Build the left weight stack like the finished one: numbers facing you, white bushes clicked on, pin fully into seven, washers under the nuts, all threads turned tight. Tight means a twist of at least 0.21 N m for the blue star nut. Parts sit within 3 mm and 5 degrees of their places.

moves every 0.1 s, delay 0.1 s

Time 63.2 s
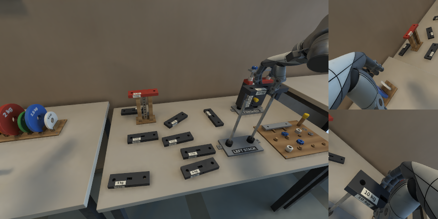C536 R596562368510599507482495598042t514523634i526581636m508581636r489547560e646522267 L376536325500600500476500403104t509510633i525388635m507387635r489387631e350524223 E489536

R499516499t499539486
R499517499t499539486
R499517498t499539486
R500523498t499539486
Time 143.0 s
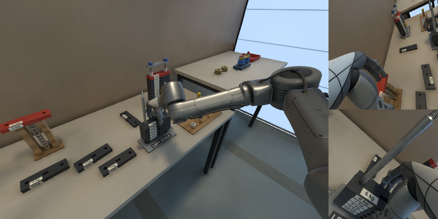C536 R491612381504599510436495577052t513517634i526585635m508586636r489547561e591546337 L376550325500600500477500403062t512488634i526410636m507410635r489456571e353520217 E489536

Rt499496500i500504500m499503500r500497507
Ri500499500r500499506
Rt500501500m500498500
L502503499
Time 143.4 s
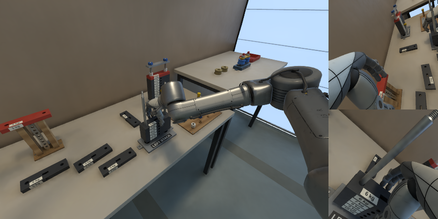C536 R491612381504599510436495577064t512511634i526591635m507591636r489543569e591546337 L376550325500600500477500403062t512488634i526410636m507410635r489456571e353520217 E489536

Rr500500501 L502512500500498500500
L502525500500493501500
L503537500501489501500
R501495499 L504544500501486501500
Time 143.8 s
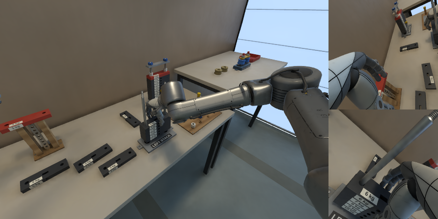C536 R491612381504599510436495577062t512512634i526590635m507590636r489543571e591546337 L377558326499600499483499401062t512488634i526410636m507410635r489456571e352521215 E489536

R501487499 L504547501500483502500
R502479498 L503546501500481502500
R504475497 L503544501501481502500
R510473489e508480494 L504542500501481502500
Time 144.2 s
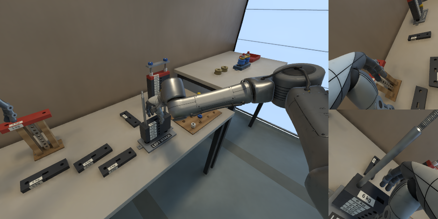C536 R491608381504599510436495577062t512512634i526590635m507590636r489543571e592544337 L377575326498600499504499400062t512488634i526410636m507410635r489456571e352523216 E489536

R520471478499501500500e520477488 L504540500500481502500
R531473470e531479482 L504540501500481502500
R539475470498501501500e538481476 L504540501500481502500
R545476476e541481471 L504543502500481502500
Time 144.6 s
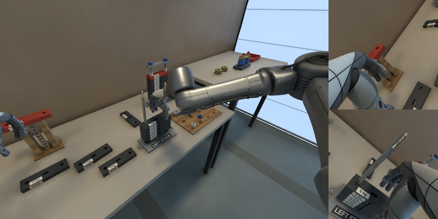C536 R500596372504600509437495577062t512512634i526590635m507590636r489543571e604533329 L378595327495600498534500406062t512488634i526410636m507410635r489456571e350529226 E489536

R549474483498501500500 L503546502499481502500
R550472489498501500500 L503546502499482502500e498522536
R551472493497501500500 L503546501499484501500e500523534
R551472495497501501500 L502539501500488501500e502522529
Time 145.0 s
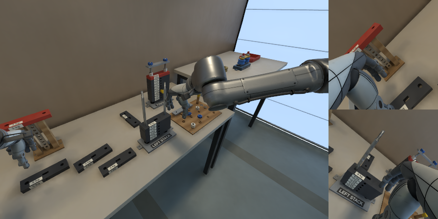C536 R517586366503600507438496578062t512512634i526590635m507590636r489543571e618527318 L379612328494600495555499417062t512488634i526410636m507410635r489456571e348536236 E489536

R551471496 L502530500500492501500
R552471497498501500500 L501517499500496501500
R552471498498502500500 L501506499
R551471499498502500500
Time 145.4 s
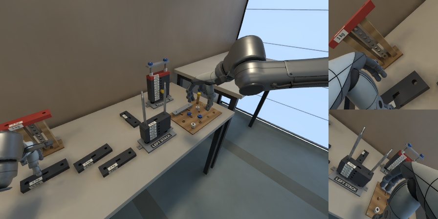C536 R540574364501600504439498579062t512512634i526590635m507590636r489543571e634521295 L379626328494600494566500425062t512488634i526410636m507410635r489456571e349543244 E489536

R550471499498501500500
R550471500498501500500
R551471501498501500500
R549471501498501500500
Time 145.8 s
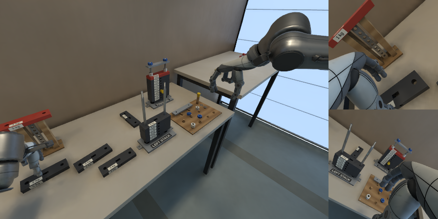C536 R559563364501600502440499580062t512512634i526590635m507590636r489543571e640520284 L379626328494600494566500425062t512488634i526410636m507410635r489456571e348543245 E489536

R545473500
R538478500499501500500
R528484500
R517489500
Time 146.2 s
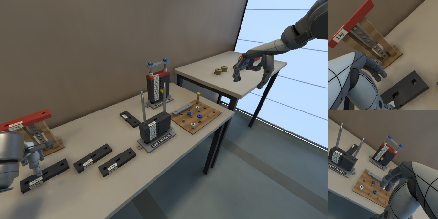C536 R577553365500600500441500581062t512512634i526590635m507590636r489543571e643520274 L379626328494600494566500425062t512488634i526410636m507410635r489456571e348543245 E489536

R507495500
hold
hold
hold
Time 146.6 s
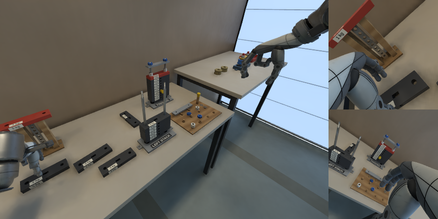C536 R582550365500600500442500581062t512512634i526590635m507590636r489543571e643520273 L379626328494600494566500425062t512488634i526410636m507410635r489456571e348543245 E489536

hold
hold
R498499499 L499500499
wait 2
L499499499
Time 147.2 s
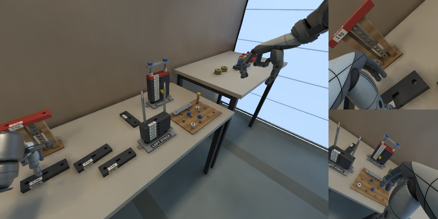C536 R581550365500600500442500581062t512512634i526590635m507590636r489543571e643520273 L379626328494600494566500425062t512488634i526410636m507410635r489456571e348543245 E489536

hold
L500500499t500498500i500501500m500502500
L501507499t500496500i499502500
L500515499t501485499i499507500m500507499r500500498
L500523499t500499500i500500499m500501500r500500501
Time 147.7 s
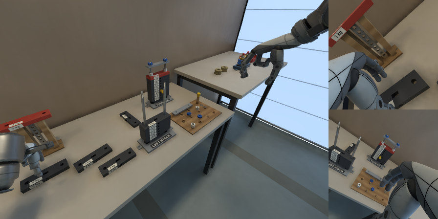C536 R581550365500600500442500581062t512512634i526590635m507590636r489543571e643520273 L379629328494600494566500425053t513482634i525413636m507413635r489456571e348545245 E489536

L500526500i500499500r500500501
L500523499t499507500
L500517499
L500509499
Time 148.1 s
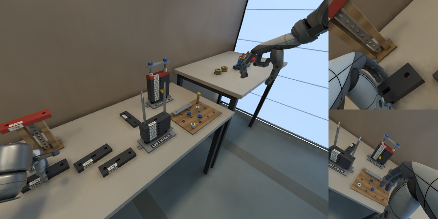C536 R581550365500600500442500581062t512512634i526590635m507590636r489543571e643519273 L379638328494600494566500425057t513486634i525412636m507412635r489456571e349551247 E489536

hold
hold
Lt500497500i500502500m500502500
Lt501494500i500505500m500505500
Lm500505500
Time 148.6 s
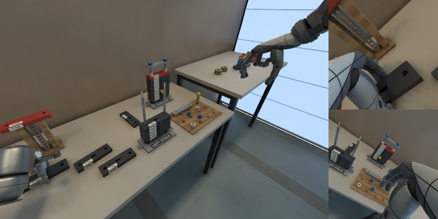C536 R581550365500600500442500581062t512512634i526590635m507590636r489543571e643520273 L379639328494600494566500425055t513485634i525413636m507414635r489456571e348551248 E489536

Lt501496500i500505500m500505500
Lt500501500i500506500m500505500
Li500506500m500501500
Lt500493499i500504499m500503499
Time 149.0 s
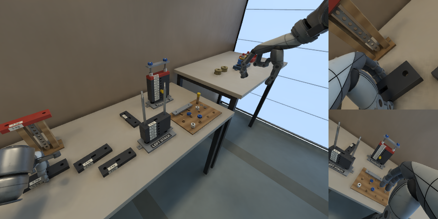C536 R581550365500600500442500581062t512512634i526590635m507590636r489543571e643520273 L379639328494600494566500425048t513483634i525419636m507419636r489456571e348551248 E489536

Lt502475496i499510498m500510497r500500497
Lt504461489i498518496m499518494
Lt504458486i498521495m499520493r500500497
L500498499t504458485i498523494m499522492r500500497
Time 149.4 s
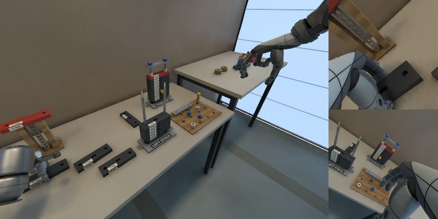C536 R581550365500600500442500581062t512512634i526590635m507590636r489543571e643520273 L379639328494600494566500425043t514479634i525420636m506419635r489456569e348551248 E489536

L500492499t504459485r500500497
L501484500t504459485i498523494r500500497
L507475506t504459485m500523492r500499497e503487507
L514470512t504459485r500499497
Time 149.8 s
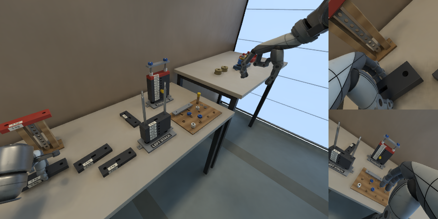C536 R581550365500600500442500581062t512512634i526590635m507590636r489543571e644519273 L380636328494600494566500425043t514478634i526420636m507419635r489456565e349550247 E489536

L523464520t504459485m499523492r500499497
L529462525t504459485
L533461528t504459485r500499498
L533463528t504459485
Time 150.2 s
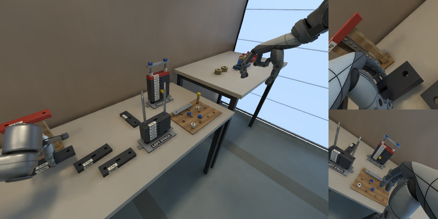C536 R581550365500600500442500581062t512512634i526590635m507590636r489543571e644519273 L389624337494600494566500425042t514478634i526420636m507419635r489455562e351546255 E489536

L533463528t504459485r500498499e518491538
L533464528t504459485e520489538
L534463528t504459486e522486537
L534464527t504459485e524487536
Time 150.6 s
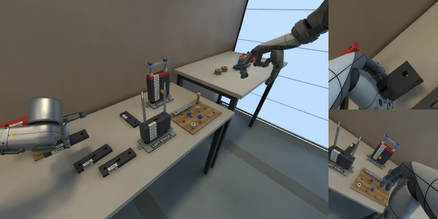C536 R581550365500600500442500581062t512512634i526590635m507590636r489543571e644519273 L403610349494600494566500425042t514478634i526420636m507419636r489453560e358543269 E489536

L536464525t504459485e527486536
L536464523t504459485e528486534
L537464521t504459485e529486532
L538464520t504459485e531486531
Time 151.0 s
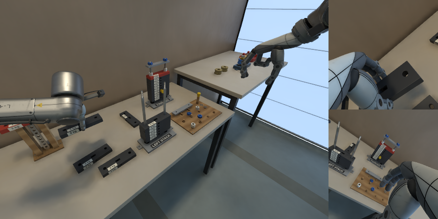C536 R581550365500600500442500581062t512512634i526590635m507590636r489543571e643519272 L419595361494600494566500425042t514478634i526420636m507419636r489453560e371535286 E489536

L539464518t504459485e533485530
L540465517t504459485e534485528
L540465515t504459485e536484526
L541465514t504459485e538483524
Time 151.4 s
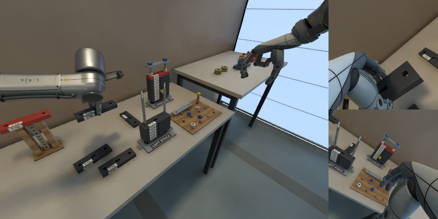C536 R581550365500600500442500581062t512512634i526590635m507590636r489543571e643519272 L434584368494600494566500425042t514478634i526420636m507419636r489453560e380531295 E489536

L542466512t504459485e539482522
L543466511t504459485e542472517
L542467509t504459485e543471514
L543466508t504459485e545470511
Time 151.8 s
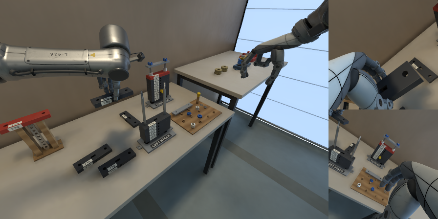C536 R581550365500600500442500581062t512512634i526590635m507590636r489543571e643519272 L454569374493600494566500425042t514478634i526420636m507419636r489453560e400519305 E489536

L544468507t504459485e547472509
L545468507t504459485e549477509
L545471508t504459485e549486509
L546474508t504459485e550492509
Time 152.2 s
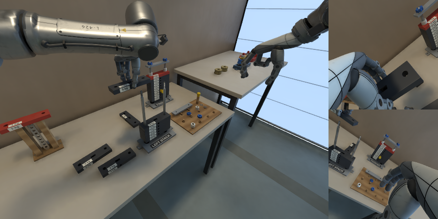C536 R581550365500600500442500581062t512512634i526590635m507590636r489543571e643519272 L470559377493600494566500425042t514478634i526420636m507419636r489453560e415511308 E489536

L544482507t504459485e549498509
L540490506t504459485e545502508
L526502504t504459485e531506507
L513508501t504459485e516507505
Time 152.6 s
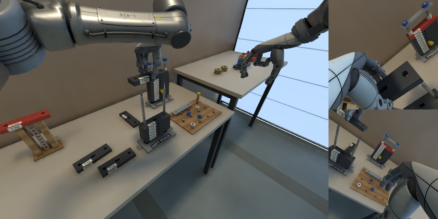C536 R581550365500600500442500581062t512512634i526590635m507590636r489543571e643519272 L488554381493600493566500425042t514478634i526420636m507419636r489453560e433509311 E489536

L502507499t504459485e506506503
Lt504459485e504503502
Lt504459485
Lt504459485
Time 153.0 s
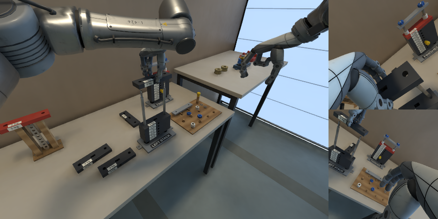C536 R581550365500600500442500581062t512512634i526590635m507590636r489543571e643519272 L490558382494600494566500425042t514478634i526420636m507419636r489453560e437510312 E489536

L499496498500499500500t504459485
L499496498t504459485
L499499498501499501500t504459485
L500505496502498503500t504459485e507500500
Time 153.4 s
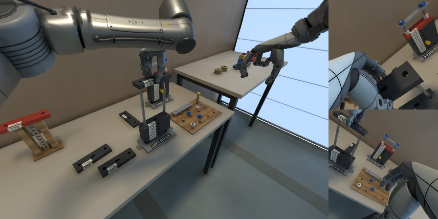C536 R581550365500600500442500581062t512512634i526590635m507590636r489543571e643519272 L490558382493600494567500425042t514478634i526420636m507419636r489453560e437510312 E489536

L500511496502498503500t504459485e509497499
L501515497502499502500t504459485e508498500
L500517498t504459485e504504502
L499518498t504459485e502509504
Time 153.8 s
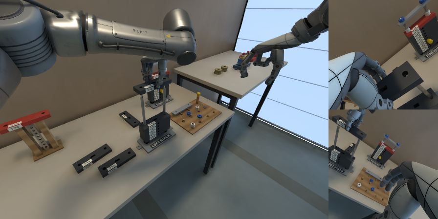C536 R581550365500600500442500581062t512512634i526590635m507590636r489543571e643519272 L490565381490599496568504427042t514478634i526420636m507419636r489453560e438510312 E489536

L498519498t504459485e501512505
L499521498t504459485e502513506
L499527498t504459485e502516507
L500537498t504459485e503522509
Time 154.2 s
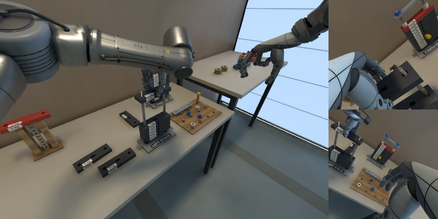C536 R581550365500600500442500581062t512512634i526590635m507590636r489543571e643519272 L490575381490599496568504427042t514478634i526420636m507419636r489453560e438514313 E489536

L500544498t504459485e502526509
L499548498t504460485e504529510
L499545497t504459485e503527508
L499538497t504459485e504525507
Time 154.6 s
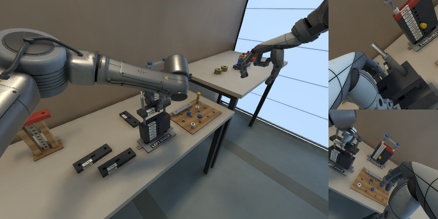C536 R581550365500600500442500581062t512512634i526590635m507590636r489543571e643519272 L490595381490599496568504427042t514478634i526420636m507419636r489453560e438523317 E489536

L499529497t503460485e503520505
L500519498t503460485e505516504
L499512498t503460485e504512503
L499504498t503460485e502505501
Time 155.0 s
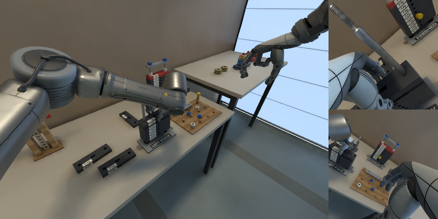C536 R581550365500600500442500581062t512512634i526590635m507590636r489543571e643519272 L490608381490599496568504427042t514478634i526420636m507419636r489453560e438532319 E489536

Lt503460485e503501501
Lt503460486
Lt503460486
L499500498t501478495i499512498m500512497
Lt500500499i500500501m500501500
L499499498t500501500i500499500m500499500
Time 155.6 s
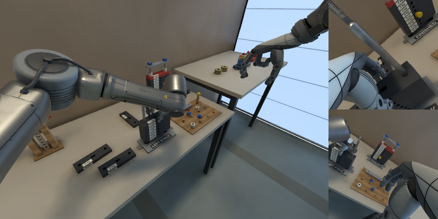C536 R581550365500600500442500581062t512512634i526590635m507590636r489543571e643519272 L490608381490599497568505427042t514478634i526420636m507419636r489453560e438533319 E489536

hold
Li500500499m500500499
Lt500500499i500499500m500499500
Lt499504500i500496500m500496500
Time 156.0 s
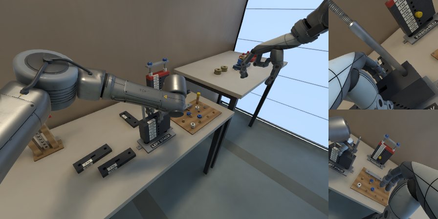C536 R581550365500600500442500581062t512512634i526590635m507590636r489543571e643519273 L490608381490599497568504427048t513481634i526417636m507417635r489453560e438533319 E489536

Lt499508500i499492500m499492500r500502505
Lt499508501i500492500m499492500
Lt499504500i500496500m500496500r500501506
Li500500499m500501500r500501506
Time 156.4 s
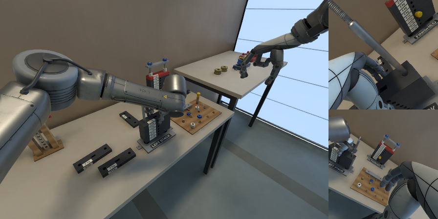C536 R581550365500600500442500581062t512512634i526590635m507590636r489543571e643519273 L490608381490599496568504427063t512489634i526409636m506409636r489455565e438533319 E489536

Lt500499500i500501500
Lr500501503
Lr500501502
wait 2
L500494499
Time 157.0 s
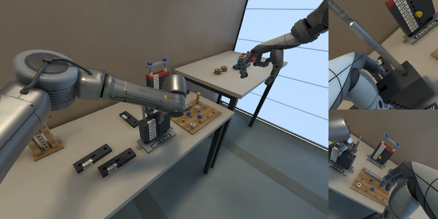C536 R581550365500600500442500581062t512512634i526590635m507590636r489543571e643519273 L490608381490599496568504427061t512488634i526410636m507410636r489457571e438533319 E489536

L500488499
L499481499
L498476499500502500500
L493471503500507500500e492484496
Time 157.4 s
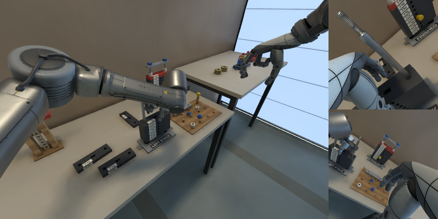C536 R581550365500600500442500581062t512512634i526590635m507590636r489543571e643519273 L490603381490599497568504427061t512488634i526410636m507410636r489457571e438531319 E489536

L485469509500512500500e483481494
L478471516500515499500
L474479520499518499500
L472486522499519499500
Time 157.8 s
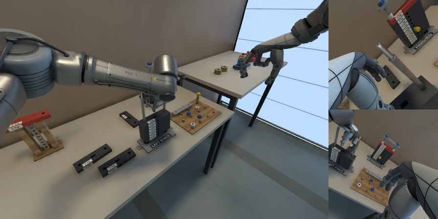C536 R581550365500600500442500581062t512512634i526590635m507590636r489543571e643519273 L484591387490599498554504416061t512488634i526410636m507410636r489457571e430523316 E489536

L472491521500519500500
L473495520500519499500
L474497519500519499500
L474499518500518499500e477506495
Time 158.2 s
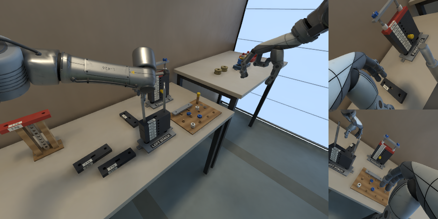C536 R581550365500600500442500581062t512512634i526590635m507590636r489543571e643519273 L473588396490599499528502404061t512488634i526410636m507410636r489457571e418524314 E489536

L475500518501518499500e480506495
L476502518501519499500
L477506517500519500500
L477509517500519500500
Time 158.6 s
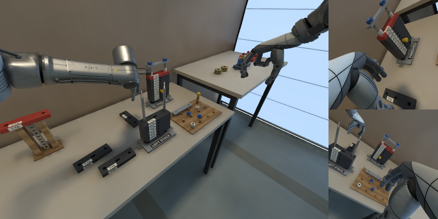C536 R581550365500600500442500581062t512512634i526590635m507590636r489543571e643519273 L463589404490600502501502400061t512488634i526410636m507410636r489457571e408526311 E489536

L479513516500519499500
L480516514500518499500
L482520512500518500500
L484524511500519500500
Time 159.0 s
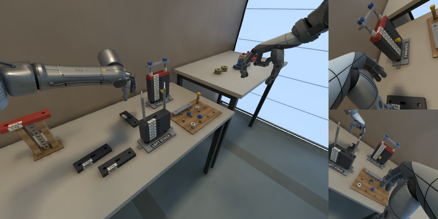C536 R581550365500600500442500581062t512512634i526590635m507590636r489543571e643519273 L455595411491600503475501403061t512488634i526410636m507410636r489457571e403532311 E489536

L487527510500519500500
L488531507500519500500
L490534505500519500500
L492536504500518500500e511532508
